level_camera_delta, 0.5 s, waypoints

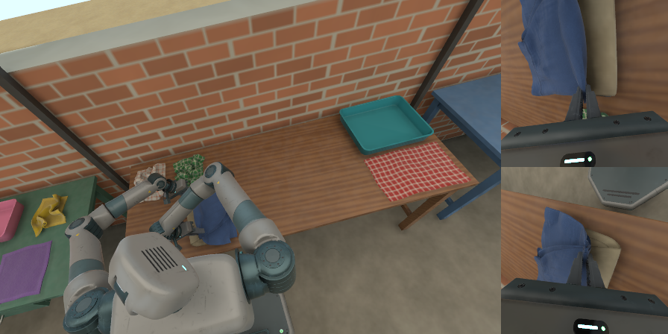R -384 1141 392, 37 89 28, -87 44 -23, 10. L -438 1141 591, 43 90 11, -87 44 -22, 8. Base. Camera 1198, -9 83 56, 99 11 0

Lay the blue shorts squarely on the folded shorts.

R494503502500500500496 L493502503500500500496 B500500500
